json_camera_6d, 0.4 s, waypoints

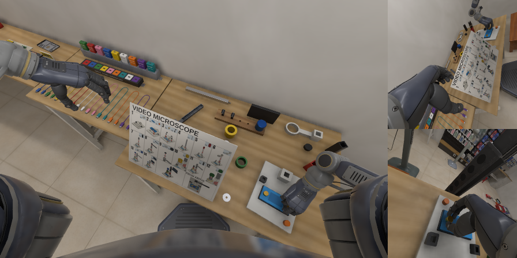R 368 295 664, 0 51 86, -65 65 -38, 12, tips 15 32 124, 24 59 125, 6 59 124, -10 43 56, -22 42 50. L -290 -74 480, 0 49 87, -93 31 -18, 70, tips 15 -5 125, 21 -89 126, 4 -89 125, -12 -90 122, -27 -89 109. Base. Head 0 60. Camera 772, 0 -49 -87
{"right": {"position": [0.368, 0.295, 0.664], "rotation": [0.756, 0.565, -0.331, -0.655, 0.652, -0.382], "gripper": 0.012, "thumb": [0.015, 0.032, 0.124], "index": [0.024, 0.059, 0.125], "middle": [0.006, 0.059, 0.124], "ring": [-0.010, 0.043, 0.056], "little": [-0.022, 0.042, 0.050]}, "left": {"position": [-0.290, -0.074, 0.480], "rotation": [0.360, 0.812, -0.459, -0.933, 0.313, -0.177], "gripper": 0.070, "thumb": [0.015, -0.005, 0.125], "index": [0.021, -0.089, 0.126], "middle": [0.004, -0.089, 0.125], "ring": [-0.012, -0.090, 0.122], "little": [-0.027, -0.089, 0.109]}, "base": [0.000, 0.000, 0.000], "head": [0.000, 1.052]}

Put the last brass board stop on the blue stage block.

{"right": {"position": [0.369, 0.298, 0.669], "rotation": [0.756, 0.565, -0.331, -0.655, 0.652, -0.382], "gripper": 0.000, "thumb": [0.017, 0.046, 0.119], "index": [0.022, 0.050, 0.122], "middle": [0.006, 0.053, 0.122], "ring": [-0.010, 0.044, 0.055], "little": [-0.021, 0.041, 0.051]}, "left": {"position": [-0.290, -0.074, 0.480], "rotation": [0.360, 0.812, -0.459, -0.933, 0.313, -0.177], "gripper": 0.070, "thumb": [0.015, -0.004, 0.125], "index": [0.021, -0.088, 0.126], "middle": [0.004, -0.089, 0.125], "ring": [-0.012, -0.090, 0.122], "little": [-0.027, -0.089, 0.109]}, "base": [0.000, 0.000, 0.000], "head": [0.002, 1.051]}
